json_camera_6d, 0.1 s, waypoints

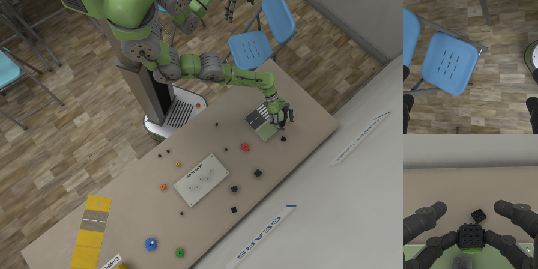R 420 -55 1137, 51 76 41, -76 62 -20, 50, tips 18 -33 147, 18 33 147, -18 21 145, -18 -22 145. L 204 -669 1201, 31 33 89, -78 62 4, 126, tips 18 74 147, 18 -74 147, -18 -74 147, -18 74 147. Base. Camera 1163, 2 -29 -96
{"right": {"position": [0.420, -0.055, 1.137], "rotation": [0.408, 0.207, -0.889, -0.759, 0.618, -0.204], "gripper": 0.050, "thumb": [0.018, -0.033, 0.147], "index": [0.018, 0.033, 0.147], "middle": [-0.018, 0.021, 0.145], "ring": [-0.018, -0.022, 0.145]}, "left": {"position": [0.204, -0.669, 1.201], "rotation": [0.541, 0.709, -0.452, -0.783, 0.621, 0.037], "gripper": 0.126, "thumb": [0.018, 0.074, 0.147], "index": [0.018, -0.074, 0.147], "middle": [-0.018, -0.074, 0.147], "ring": [-0.018, 0.074, 0.147]}, "base": [0.000, 0.000, 0.000]}

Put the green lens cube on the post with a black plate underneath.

{"right": {"position": [0.416, -0.074, 1.148], "rotation": [0.405, 0.198, -0.893, -0.755, 0.623, -0.204], "gripper": 0.050, "thumb": [0.018, -0.033, 0.147], "index": [0.018, 0.033, 0.147], "middle": [-0.018, 0.003, 0.139], "ring": [-0.018, -0.003, 0.138]}, "left": {"position": [0.204, -0.668, 1.201], "rotation": [0.540, 0.709, -0.453, -0.783, 0.621, 0.038], "gripper": 0.126, "thumb": [0.018, 0.074, 0.147], "index": [0.018, -0.074, 0.147], "middle": [-0.018, -0.074, 0.147], "ring": [-0.018, 0.074, 0.147]}, "base": [0.000, 0.000, 0.000]}
